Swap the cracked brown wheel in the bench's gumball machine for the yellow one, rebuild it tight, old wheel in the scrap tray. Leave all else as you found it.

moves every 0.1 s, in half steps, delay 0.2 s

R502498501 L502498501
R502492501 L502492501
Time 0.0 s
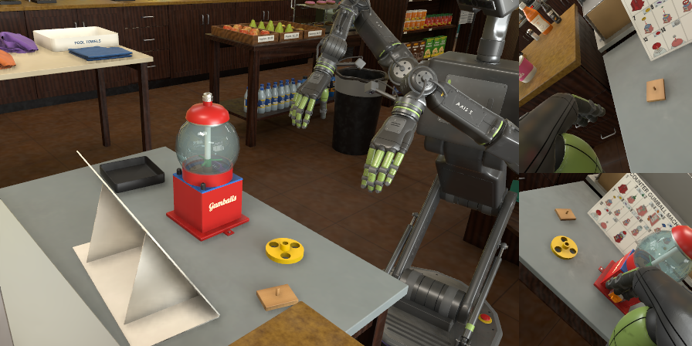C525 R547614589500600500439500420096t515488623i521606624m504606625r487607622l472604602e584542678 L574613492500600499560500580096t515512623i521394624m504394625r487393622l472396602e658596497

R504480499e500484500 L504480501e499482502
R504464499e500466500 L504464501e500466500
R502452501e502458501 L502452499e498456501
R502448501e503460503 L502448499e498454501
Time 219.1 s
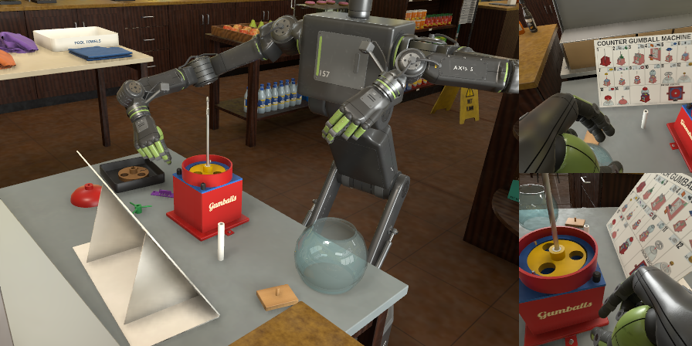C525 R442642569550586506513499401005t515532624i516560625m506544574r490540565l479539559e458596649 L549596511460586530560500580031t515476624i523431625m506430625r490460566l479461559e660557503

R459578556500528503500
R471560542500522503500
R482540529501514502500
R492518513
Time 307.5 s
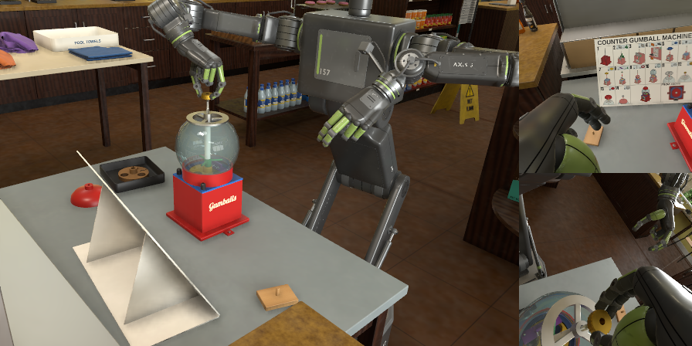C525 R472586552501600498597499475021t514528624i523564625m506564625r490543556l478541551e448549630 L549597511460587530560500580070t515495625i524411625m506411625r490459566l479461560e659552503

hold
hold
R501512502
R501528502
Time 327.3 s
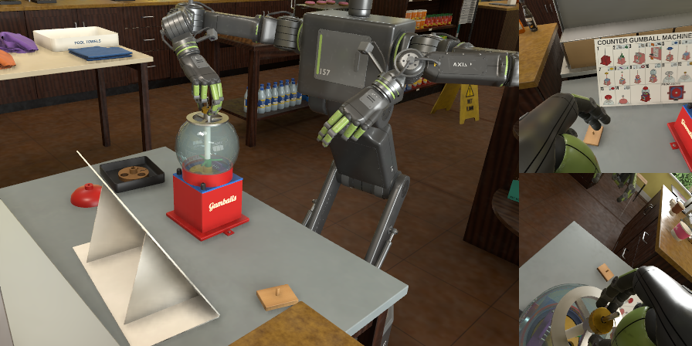C525 R472596552500600500577500436030t514524624i524569625m506569625r490541562l479539557e448553640 L549596511460587530560500580070t515495625i524411625m506411625r490459566l479461560e659552503

R501498502500484500500
Rr500499501
Rr500499501
hold
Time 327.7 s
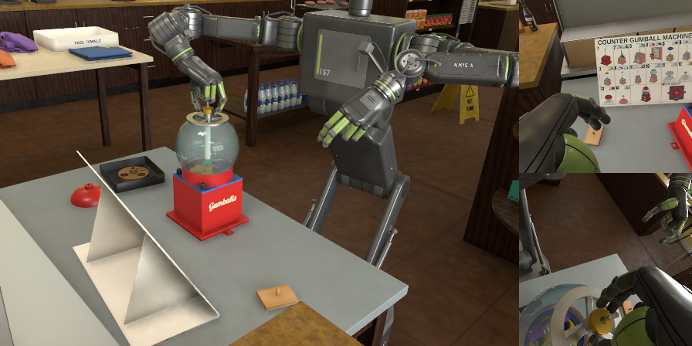C525 R472596551501600500597499474031t514524624i524569625m506570625r490541565l479539559e448555629 L549597510460587530560500580070t515495625i524411625m506411625r490459566l479461560e659552503

Rt501502501i500497500m500497500
R501498502501502502500t501509501i500495500m500495500
R501498502501504502500
R501498502500508500500t500505500i500498500m500495500
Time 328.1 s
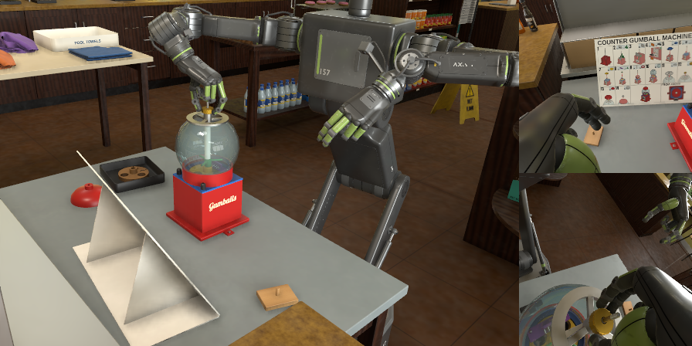C525 R472596552501600500597499475030t515524624i524569625m506569625r490540566l479539559e448555629 L549596511460587530560500580070t515495625i524411625m506411625r490459566l479461560e659552503

R501498502500512500500t500508498i499496499m500496499
R502498503498522501500t502519493i499491497m500492496r500501498l500501498
R501498502498534501500t504529489i498486496m500487494r500500497l501500497
R501498502500560500500t504529488l501501497e501492552
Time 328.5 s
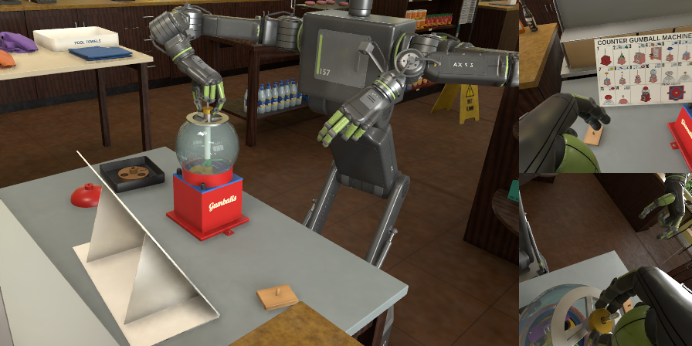C525 R472596552500600500595500469023t515528625i524566626m506566626r490540566l479539559e448554630 L549597511460587530560500580070t515495625i524411625m506411625r490459566l479461560e659552503

R502498503500590500500i498486496m499486495r500500497l501501498
R502496503499598498500i498485495r500500497l501500498e508482571
R504496502499592498500m499486494l500500498
R506496501500586497500i497485495r500500497l500500498
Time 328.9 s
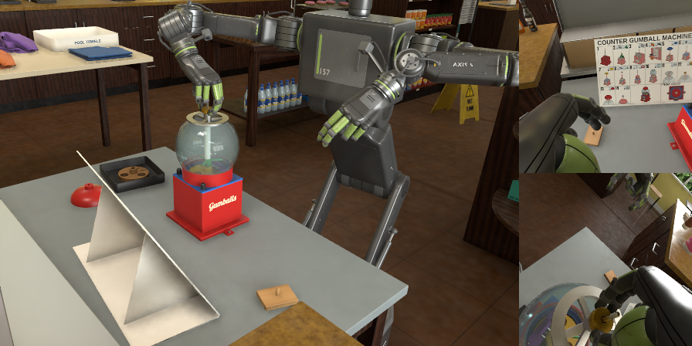C525 R472596552499600501572501431021t515530624i524566625m506566625r490540562l479540556e448553642 L549596511460587530560500580070t515495625i524411625m506410625r490459566l479461560e659552503

R506496501500584497500
R506496501502582499500r500501497l500501498
R506498501503584500500e500474483
R504498502503586500500
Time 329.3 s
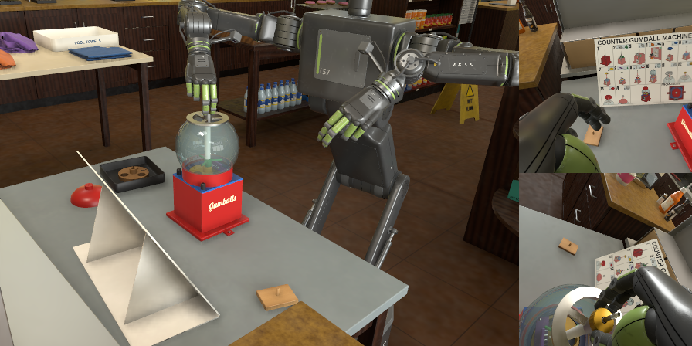C525 R472596552500600500513500401020t514530624i524565625m506565625r491540559l479540554e450550650 L549597511460587530560500580070t515495625i524411625m506411625r490459566l479461560e659552503

R504498502503588500500t505528489r499501499l500501499e498466447
R504498502503596500500
R502498503504608499500
R500500503506614501500r500501499e511460382
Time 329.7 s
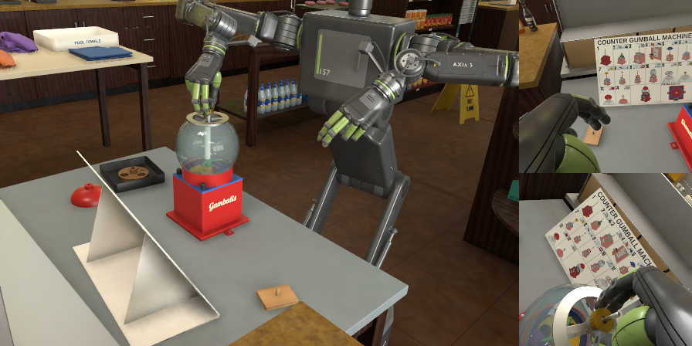C525 R472596552501600499451500413020t514530624i524565625m506566625r490541557l479541552e450545644 L549597511460587530560500580070t515495625i524411625m506411625r490459566l479461560e659552503

R500498503506614501500
R500498503504614502500e536452388
R498500504504614502500e554426402
R498498504503614500500e559428416
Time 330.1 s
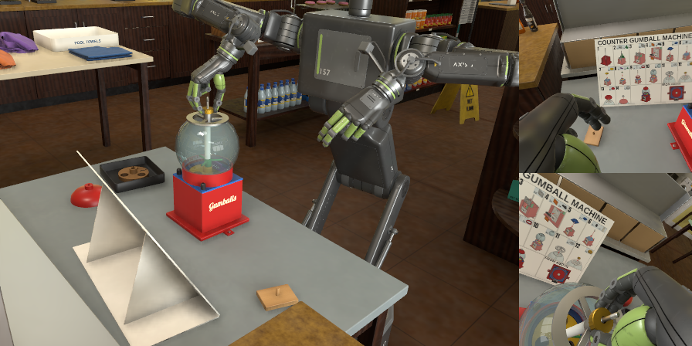C525 R472596551501600499403501476020t515530624i524565625m506565625r490542556l478542551e452538621 L549596511460587530560500580070t515495625i524411625m506411625r490459566l479461560e659552503

R496496505503612500500e552450433
R496496505500592500500e540470453
R496496505500570500500
R496496505500558500500e510502480
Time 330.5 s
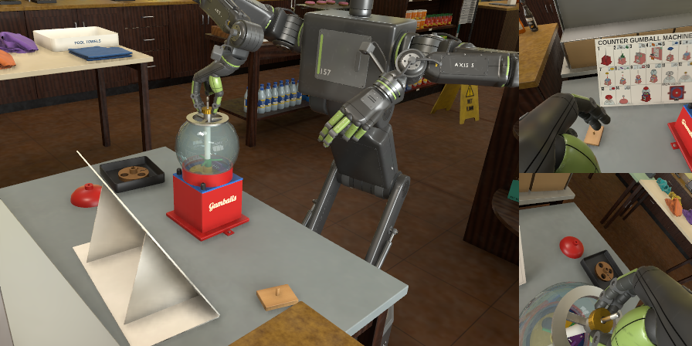C525 R473596551500600500412500547020t516529624i524565625m506564625r490542556l478542551e463524603 L550597510460586530560500580070t515495625i524411625m506411625r490459566l479461560e659552503

R496498505500554500500e528478477
R496496505500536500500m500488496r500501499e532466483
hold
hold
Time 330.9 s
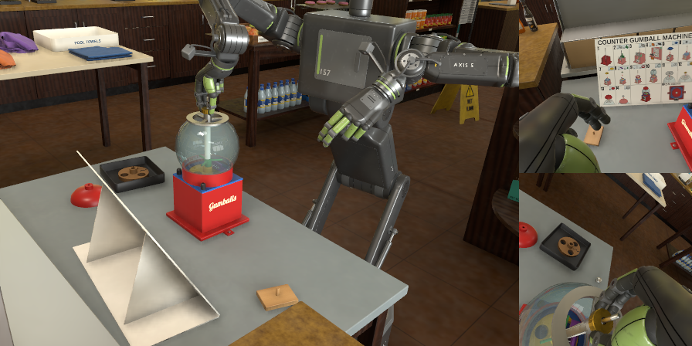C525 R473596551500600500452500588021t515528624i524564625m506564624r490542556l478542551e469521597 L549597511460587530560500580070t515495625i524411625m506411625r490459566l479461560e659552503

hold
R496496505500494500500t503517495i499493498m500493497
R496496505500488500500t500502500i500499500m500499500
R499496506499478498500t500498500i500502500m500502500
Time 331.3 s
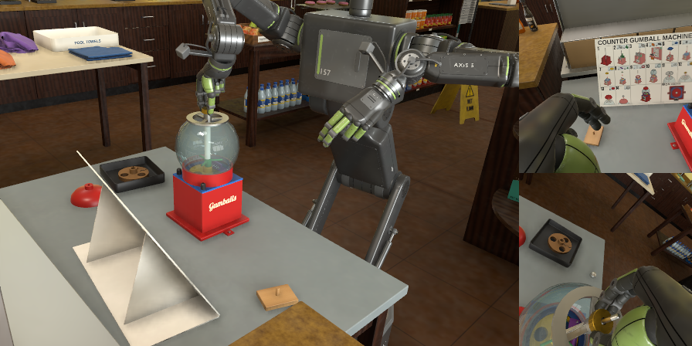C525 R473596551500600500458500591021t515528624i524564625m506564625r490543556l478542551e471518596 L549597511460586530560500580070t515495625i524411625m506411625r490459566l479461560e659552503

R498498504499462498500t500497500i500504500m500505500
R498498504499430498500t500497499i500505500m500505500
R501500504497400500500i500502500e490482540
R504498505497388500500
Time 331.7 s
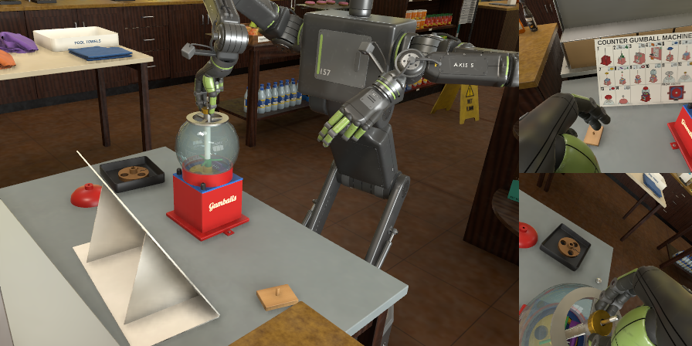C525 R473596552500600500448500585025t515525625i524565625m506565625r490543556l478542551e470518598 L549597511460587530560500580070t515495625i524411625m506411625r490459566l479461560e659552503

R504498505500386500500r500500501e460512570
R502500503499386498500i500501500r500499502l500498504
R501502502499388498500t500501500r500498506l500499503e444544599
R503498500497386500500
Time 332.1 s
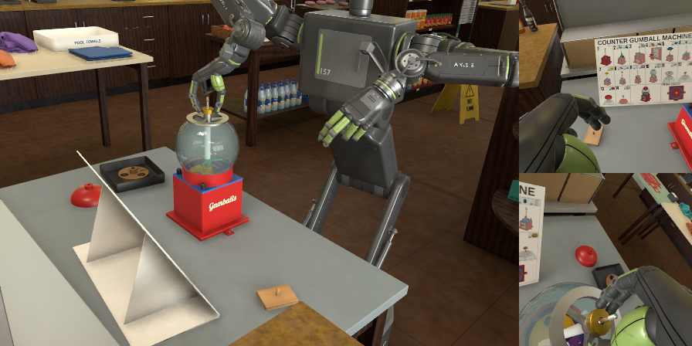C525 R472596552500600500402500518031t515523624i524568625m506569625r490543556l478542551e465516610 L550597511460586530560500580070t515495625i524411625m506411625r490459566l479461560e659552503

R502498503497388500500r500499504l500500502
R502496503496394501500
R501498502496402501500r500500502
R501498502497412500500l501500502e493540568
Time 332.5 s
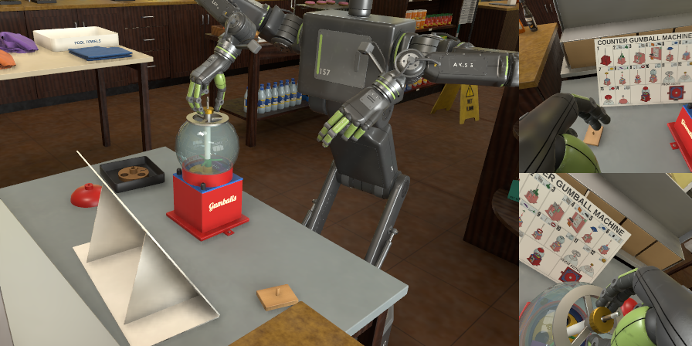C525 R472596552500600501421501438031t515524624i524569625m506570626r490541562l478540555e455526633 L549597511460587530560500580070t515495625i524411625m506411625r490459566l479461560e659552503

R500498500497420500500
R499496498497424500500m501499499
R499498498497426500500l500499501e489550516
R498498501497426502500r500499501e486560505
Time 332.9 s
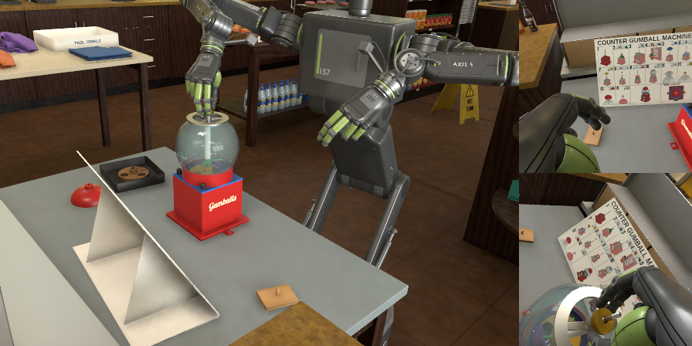C525 R472596552500600500471500404031t515524624i524569625m506570626r490541563l478540557e453536648 L549596511460587530560500580070t515495625i524411625m506411625r490459566l479461560e659552503

R496500505500426503500l500499501e486560488
R497498502500418503500r500500502l500500501e486556471
R498498501498410501500r500500502l500500501
R501500502498402501500
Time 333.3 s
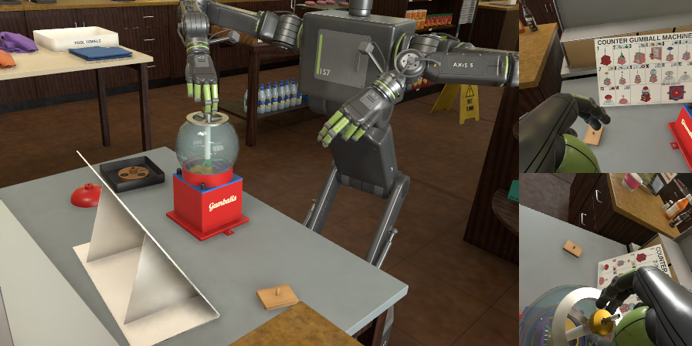C525 R472596552500600500527500404031t515524624i524569625m507569625r490540564l478539558e450547649 L549597511460587530560500580070t515495625i524411625m506411625r490459566l479461560e659552503

R503498500498392501500
R503498500500406500500
R503498500500448500500
hold
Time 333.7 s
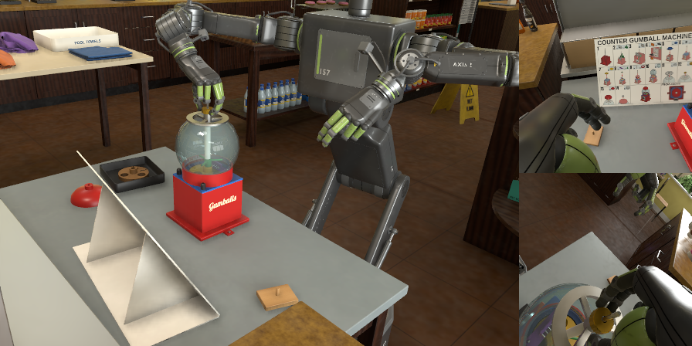C525 R472596552500600500588500453031t515524624i524569625m507569625r490540566l478539559e448553635 L549597511460587530560500580070t515495625i524411625m506411625r490459566l479461560e659552503

Rl501500501
hold
hold
Rt500503500i500497500m500497500
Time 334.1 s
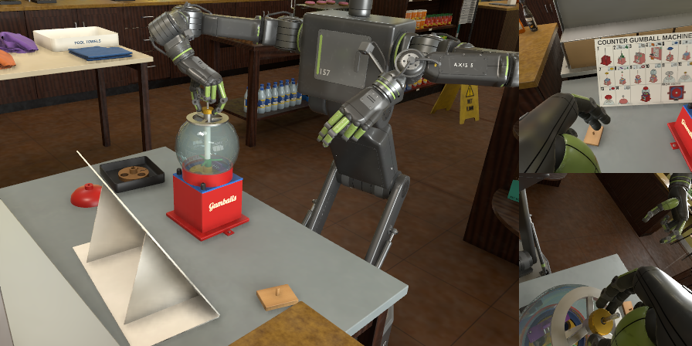C525 R472596552501600500597499475031t515524624i524569625m507569625r490540566l478539559e448554629 L549597511460587530560500580070t515495625i524411625m506411625r490459566l479461560e659552503

R500498500500504500500t500510500i500496500m500491500
R501498502500510500500i500496500m500496500
R502498503498514501500t499499500i500498500m500501500
R502498503498522501500t501508497i499496499m499496498r500500499l500500499
